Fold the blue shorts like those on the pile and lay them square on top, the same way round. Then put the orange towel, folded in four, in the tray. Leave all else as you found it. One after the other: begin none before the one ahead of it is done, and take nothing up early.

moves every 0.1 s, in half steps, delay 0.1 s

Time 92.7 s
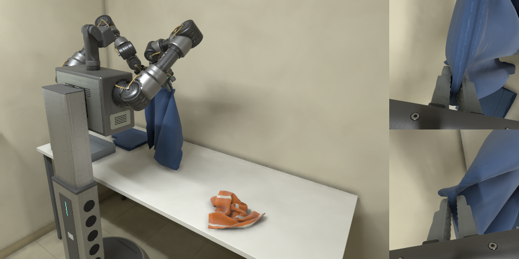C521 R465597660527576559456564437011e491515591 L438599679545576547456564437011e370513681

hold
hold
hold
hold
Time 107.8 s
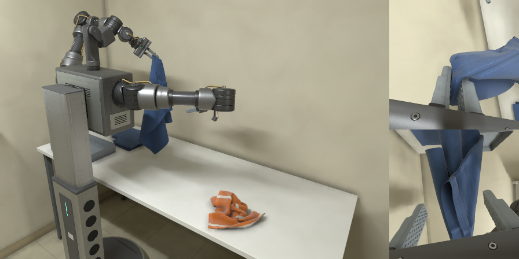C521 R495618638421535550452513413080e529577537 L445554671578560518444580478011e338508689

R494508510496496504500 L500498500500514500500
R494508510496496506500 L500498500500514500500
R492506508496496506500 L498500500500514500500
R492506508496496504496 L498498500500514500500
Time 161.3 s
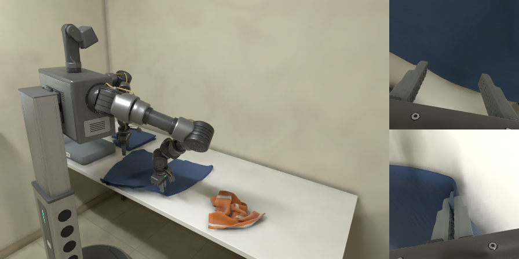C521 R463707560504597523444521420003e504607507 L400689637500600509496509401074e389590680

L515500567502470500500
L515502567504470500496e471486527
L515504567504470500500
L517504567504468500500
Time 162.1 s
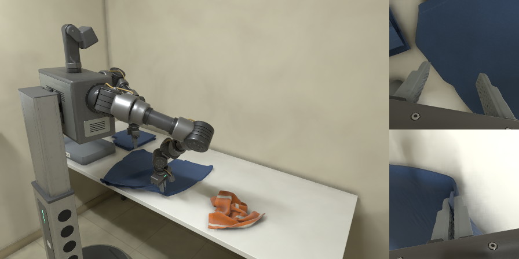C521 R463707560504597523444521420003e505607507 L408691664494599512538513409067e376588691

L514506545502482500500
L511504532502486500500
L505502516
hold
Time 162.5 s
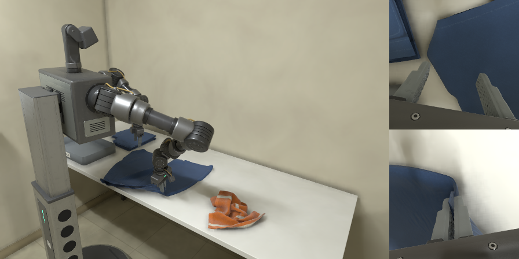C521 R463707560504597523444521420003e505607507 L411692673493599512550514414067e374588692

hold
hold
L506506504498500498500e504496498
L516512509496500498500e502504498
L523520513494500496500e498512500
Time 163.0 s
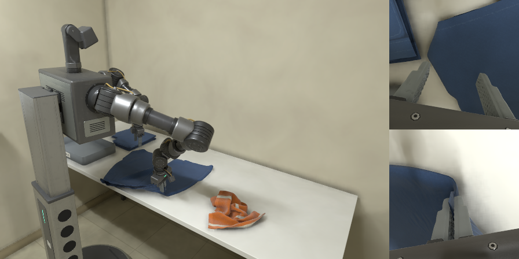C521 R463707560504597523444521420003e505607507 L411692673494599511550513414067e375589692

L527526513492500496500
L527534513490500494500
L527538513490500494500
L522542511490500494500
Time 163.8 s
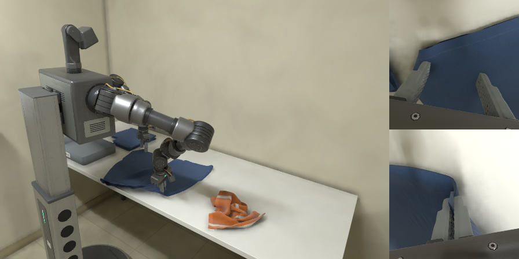C521 R463707560504597523444521420003e505607507 L420706677500600500550500414067e374599691

L500524500
hold
hold
L500500500
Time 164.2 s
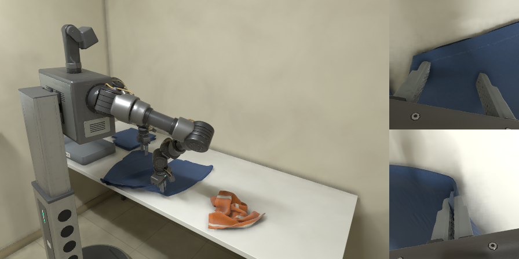C521 R463707560504597523444521420003e505607507 L420711677500600500550500414067e374603690

hold
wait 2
L498504500
L498508500
L500512500
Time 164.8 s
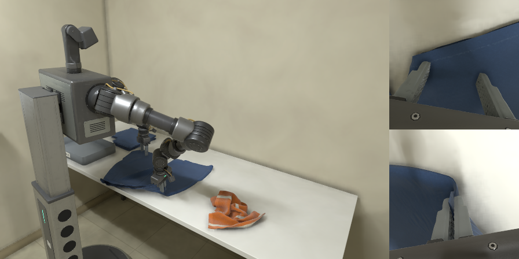C521 R463707560504597523444521420003e505607507 L420712677500600500550500414067e374603689

L500510500
L500510500
L500500500500500500497
hold
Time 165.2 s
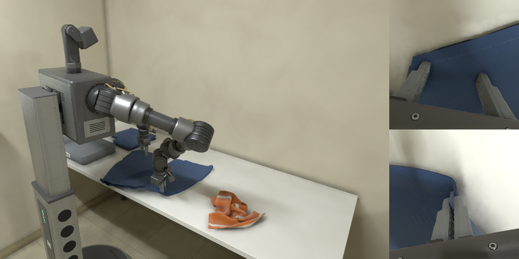C521 R463707560504597523444521420003e505607507 L420713677499600501550501414064e375604689

hold
hold
hold
hold
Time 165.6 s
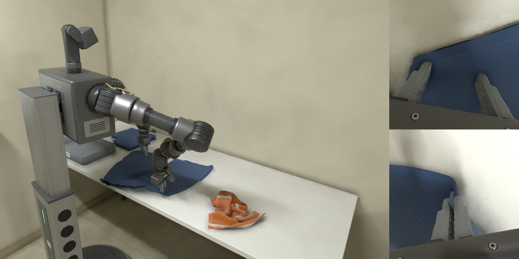C521 R463707560504597523444521420003e505607507 L420713677499600500550501414064e374604689

L502500504498500500503
R502500500 L504500506
R504500498 L508502510
R504500498 L511502514500502498500
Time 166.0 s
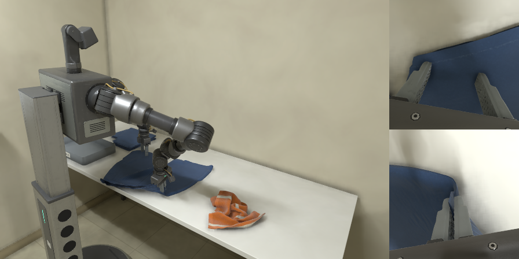C521 R463707560504597523444521420003e505607507 L420713678499600500550500414067e374604689

R504500498 L513500517500502498497
R506500500 L515502519
R508500500 L517502519500502500500
R508500498 L517502519
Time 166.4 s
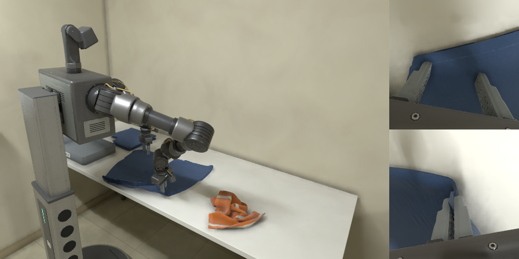C521 R464707560504597523444521420003e505607506 L424713682500600500549500413064e376605687

R508500498 L517502519500502498500
R508500500 L515502519
R506500500 L515502519
R506500500 L517502517498502500503
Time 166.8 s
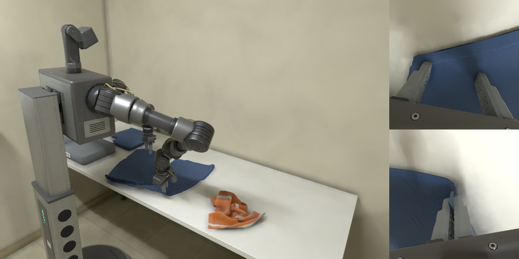C521 R466707560504597523444521420003e505606504 L427713686500600500549500413063e379605686

R508500500 L519502517500504500500
R510500500 L519502517
R510500500 L519502517500504498500
R510500500 L517502517
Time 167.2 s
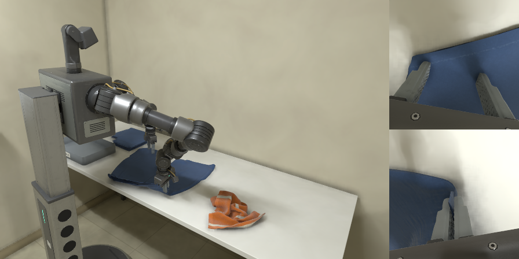C521 R467707560504597523444521420003e505606504 L430713688500600500547500412066e381606683

R510498500 L517502515500504500500
R510498502 L519502515
R512500502 L521502515500504500500
R512502502 L521502513
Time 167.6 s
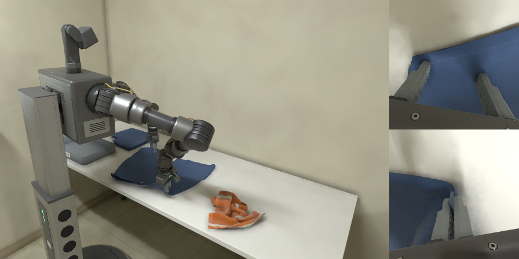C521 R469707560504597523444521420003e505605503 L434713692500600500545500411066e385607679

R512500502 L519502513
R510498504 L516502511500502498500
R508500504 L514502509500504498500
R506500502 L510502506
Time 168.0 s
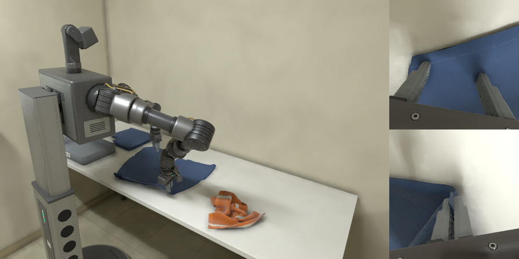C521 R472707560504597523444521420003e505604503 L438713694500600500544500410066e389609674

L508502504
hold
hold
hold
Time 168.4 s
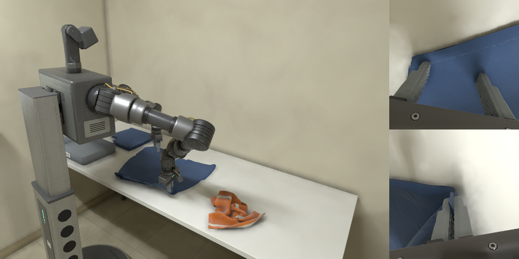C521 R472707560504597523444521420003e505604503 L439713694500600500543500410066e391610672

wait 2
L498488500498500500497
L498474500
L498460500
L496454496500502500500
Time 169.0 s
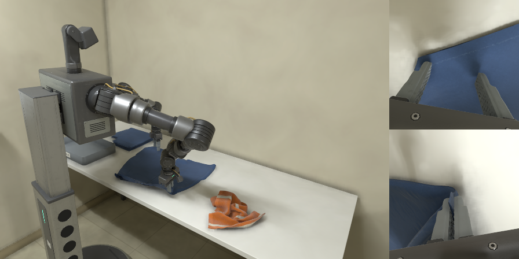C521 R472707561504597523444521420003e505604503 L439709694500600499543499410063e390607674

L496456498500514500500
L496464500500526500500
L496470502500532500500
L496474502500534500497
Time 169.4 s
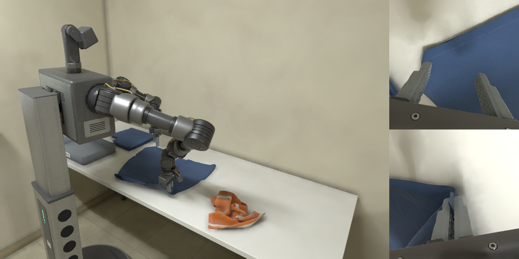C521 R472707560504597523444521420003e505604503 L438701694500600500532499405063e387600680

L494476504500534500500
L492476506500534500500
L490478506500534500500
L488478506500532500500
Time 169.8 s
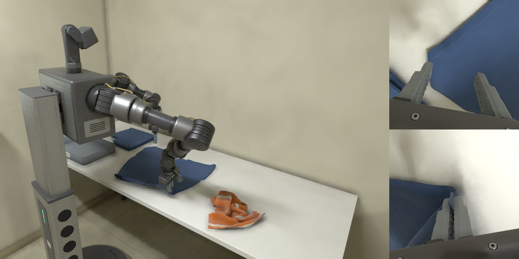C521 R472707561504597523444521420003e505604503 L437696695500600500508499400060e386594683

L488480508500532500500
L488482508500534500500e483486513
L486486507500534500497e483488513
L484488509500534500500e483486513
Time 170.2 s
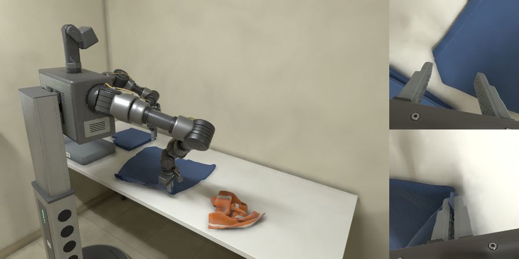C521 R472707561504597523444521420003e505604503 L435692696501600500484500401060e383590686

L482488509500532500500e483482513
L482488511500532500500e483490515
L481492513500534500500
L480496511500532500500
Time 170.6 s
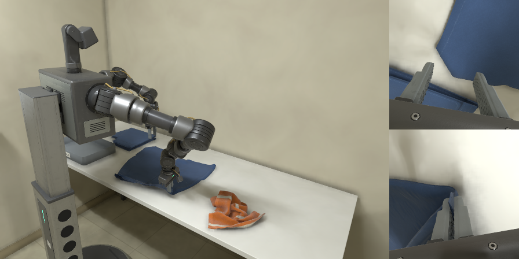C521 R472707560504597523444521420003e505604503 L431690699501600500461500408057e380587689

L480496511500530500500
L482496511500528500497e483500513
L488496510500522500500e482506509
L490500508500516500497e486508507
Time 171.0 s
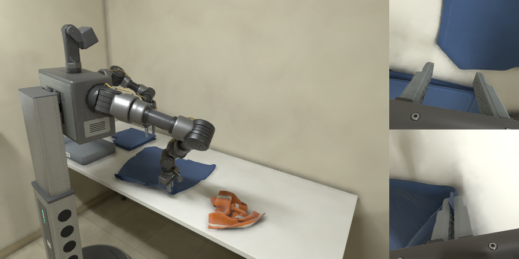C521 R472707561504597523444521420003e505604503 L427689701500600499441500419054e375586692

L494500504
hold
hold
L500500500
hold
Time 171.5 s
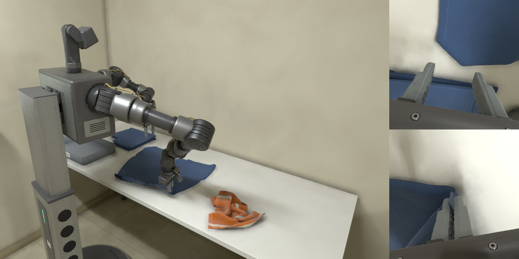C521 R472707561504597523444521420003e505604503 L426689702500600499439500421054e374586692

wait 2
R500500502
B500500499
R500500502 L502500498 B500500497
R500500502 L506500498500502500500 B500500496
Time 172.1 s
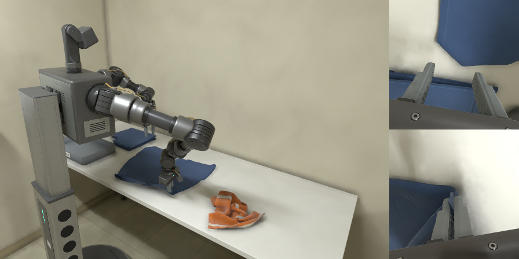C521 R472707561504597523444521420003e505604503 L426689702500600499438500421054e374586692

R500500504500498500500 L508500496 B500500494
R500500506 L506500496 B500500493
R500500506500498500500 L506500494 B500500491
R500500508500498500500 L506498496500502500500 B500500490
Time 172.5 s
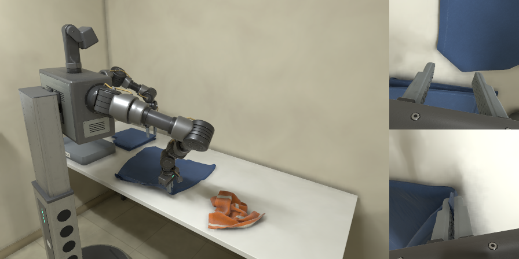C521 R472707560504597523443521420003e504604501 L431689699500600499436500423054e379587691

R500498512500496500500 L506498496 B500500489
R499498516500496500500 L506500498 B500500488
R497500518500496500500 L504500498 B500500487
R497500520500496500500 L504500498500502500500 B500500486
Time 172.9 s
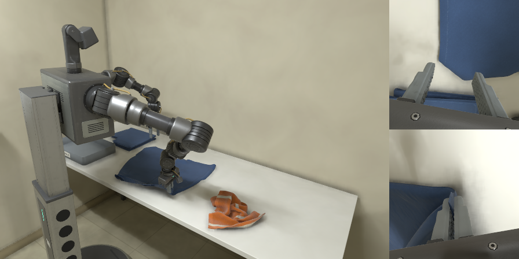C521 R472707559504597524443522421003e503605499 L437689696500600499433500426054e385587689

R499500520500494500500 L506500496 B500500485
R499500522500494500500 L506500496 B500500483
R499500522500494500500 L506500496 B500500482
R499500524500494500500 L506498496500502500500 B500500481
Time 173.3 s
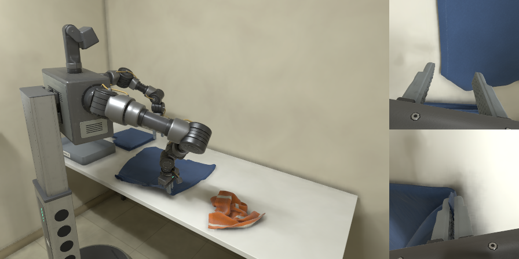C521 R472707558504597524442522421003e501605496 L445689691500600499429500430054e392587687

R499500528500494500500 L504500496 B500500480
R499500530498492500500 L502500498 B500500480
R497498532498492500500e508498542 L502500498 B500500479
R499498534500492500500e508496540 L504500498 B500500478
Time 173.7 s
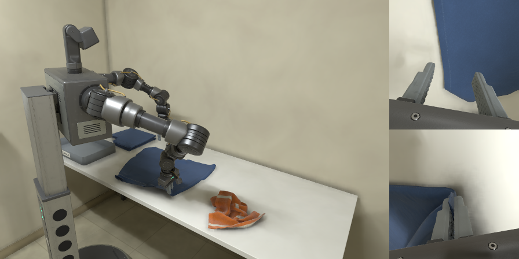C521 R472707557505597523442521422003e499606495 L452689686500600499425500434054e398587684

R499500534500492500500 L504500496 B500500477
R499500534500490500500 L504498496500502500500 B500500476
R497500534500490500500 L504498496 B500500476
R496500538500492500500 B500500475
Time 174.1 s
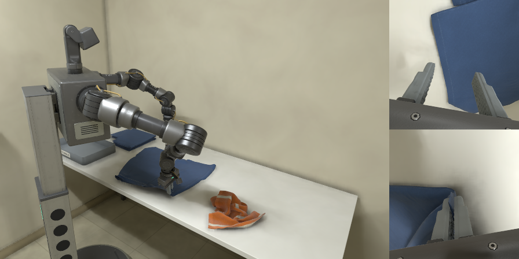C521 R472707556505597523441521422003e496606493 L463689678500600499419500441054e410587680

R498500540500492500500 L500500498 B500500476
R498498540500490500500 L500500498 B500500475
R498498540500490500500 B500500475
R498500540500490500500 L502500498 B500500474
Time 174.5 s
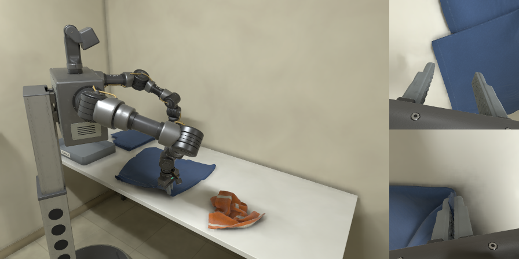C521 R472707556505597523441522422003e492606491 L472689669500600499415500447054e419587675

R498500538500490500500 B500500474
R498500540500490500500 L500500498 B500500474
R498498542500490500500 L500500498 B500500474
R498498544500490500500e506496546 L500500500 B500500474
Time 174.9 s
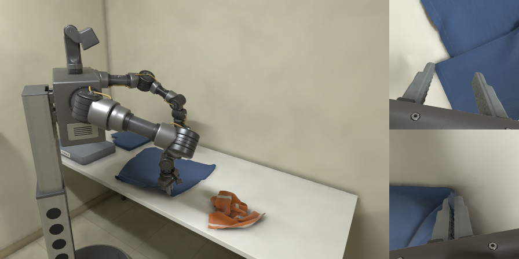C521 R473707555505597523441522423003e489607489 L479689661500600499412500453054e426587671

R498498542500490500500e506494546 B500500474
R498500542500490500500 B500500475
R496500542500488502500 B500500475
R498500542500490500500 L498500502 B500500475
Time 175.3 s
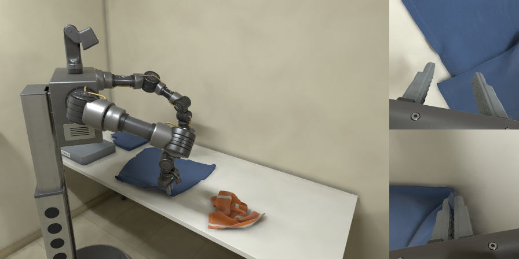C521 R472707556504597523441521422003e485607488 L488689650500600499408500460054e436587664

R498500540500490500500 B500500476
R496500540500490500500 L498498502 B500500476
R498498538500490500500 L498498502 B500500477
R498498538500490500500 B500500478
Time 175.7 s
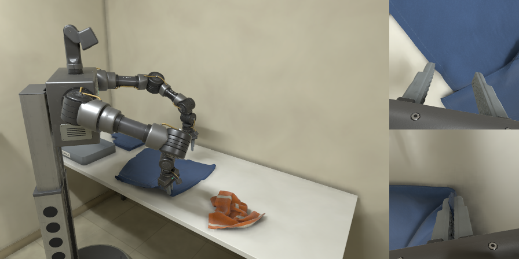C521 R472707556505597523441521422003e482607488 L493689643500600499406500466054e442587660

R498500538500490500500 L498500502 B500500479
R499500536500492500500 L498500504 B500500479
R499500536500492500500 L498500504500498500500 B500500480
R499500534500492500500 L498500504 B500500481
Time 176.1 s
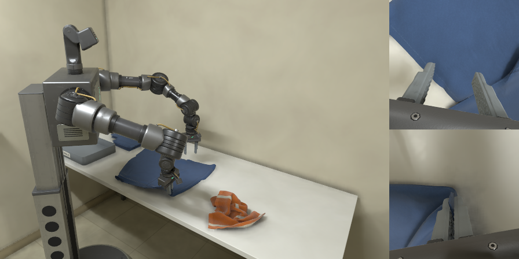C521 R472707556504597523441521422003e478608487 L498689635500600499404500472054e448587655

R499500532500492500500 L496500504 B500500482
R497498530500492500500e503496534 L496500506 B500500483
R497498530500492500500e503494532 L498500506 B500500484
R499498530500494500500e503496530 L498500506500498500500 B500500486
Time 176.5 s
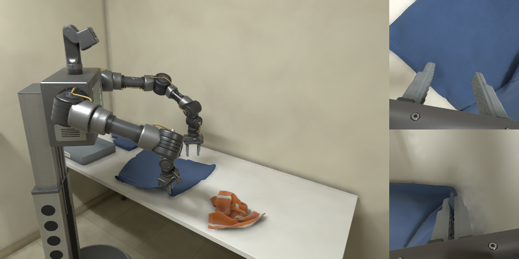C521 R472707557504597523442521422003e475608487 L501689628500600499403500476054e453587651

R501500526500494500500 L496500506 B500500487
R499500524500494500500 L496498506 B500500488
R499500522500494500500 L498498506 B500500489
R497500520500496500500 L498500506500498500500 B500500490
